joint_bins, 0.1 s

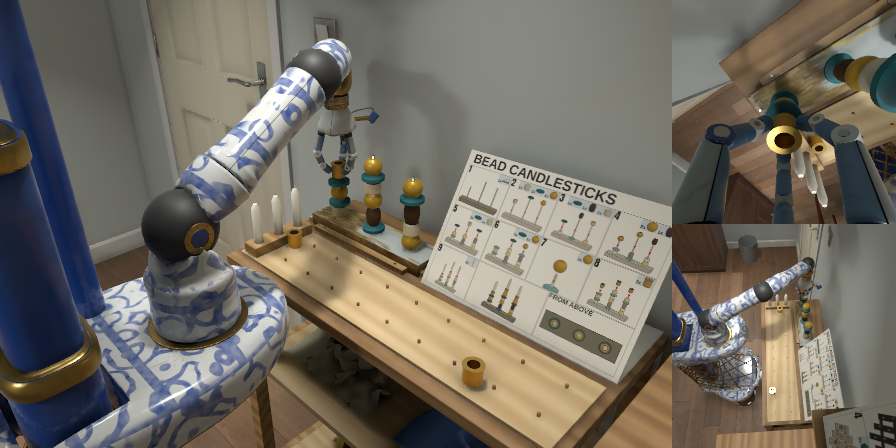R joints -1 58 52 62 -43 78 -163, 599 247 165, 0 0 -100, -88 -48 0, 32, tips 0 -23 147, 21 12 147, -21 12 147. Torso joints 501. Base. Camera -252 -702 688, 58 66 -47, 74 -67 -4

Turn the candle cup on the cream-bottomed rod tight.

128 128 127 128 128 128 131 25 128 130 127 125 126 126 131 127 127 128 128 128 128
